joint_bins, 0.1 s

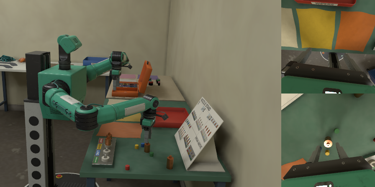R joints 88 49 -85 96 -91 94 -122, 614 -284 77, -1 0 -100, -18 -98 1, 52. L joints 112 50 -78 135 -60 100 -91, 351 181 239, 0 0 -100, 0 -100 0, 110. Torso joints 513. Base. Camera 684 -1715 713, -8 96 -26, 99 10 5

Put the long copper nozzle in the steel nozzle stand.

126 128 127 128 126 126 128 114 128 128 128 128 128 128 128 255 128 128 128 128
